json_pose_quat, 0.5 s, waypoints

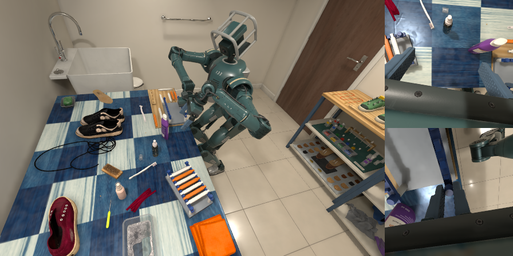R 332 111 834, 0 1 -100, -100 0 0, 16. L 428 369 1015, 50 -8 -86, -18 -98 -1, 110. Base. Camera 622 1001 1594, -27 -67 -69, -96 28 10
{"right": {"position": [0.332, 0.111, 0.834], "rotation": [0.002, -0.709, 0.706, 0.002], "gripper": 0.016}, "left": {"position": [0.428, 0.369, 1.015], "rotation": [0.020, 0.961, -0.087, 0.260], "gripper": 0.110}, "base": [0.000, 0.000, 0.000]}

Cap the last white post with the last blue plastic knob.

{"right": {"position": [0.332, 0.110, 0.809], "gripper": 0.000}}
